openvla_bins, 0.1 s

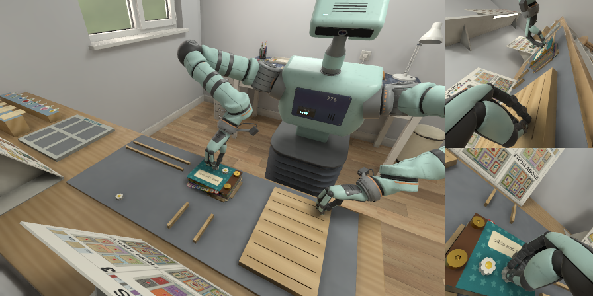R -21 54 717, -2 81 58, -78 35 -52, 0, tips 13 34 104, 20 45 105, 5 46 105. L 275 171 603, -42 76 49, 90 30 32, 0, tips 12 -37 100, 20 -40 103, 3 -36 103. Base. Camera 1345, 2 -81 -58

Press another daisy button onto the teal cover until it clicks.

128 129 128 128 128 128 15 128 128 128 128 129 128 129 128 128 128 128 128 128 128 128 0 128 128 128 128 128 128 128 128 128 128 128 128
